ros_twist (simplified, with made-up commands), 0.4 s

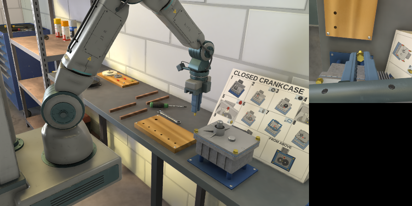R 520 -118 159, -1 0 -100, 99 15 -1, 11. Base. Camera -214 -694 582, 61 68 -40, 75 -66 2

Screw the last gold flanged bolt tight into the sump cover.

twist: {linear: {x: 0.056, y: -0.148, z: 0.044}, angular: {x: 0.01, y: -0.01, z: 1.33}}
gripper: {position: 0.007}
cmd_vel: {linear: {x: 0.000, y: 0.000}, angular: {z: 0.000}}
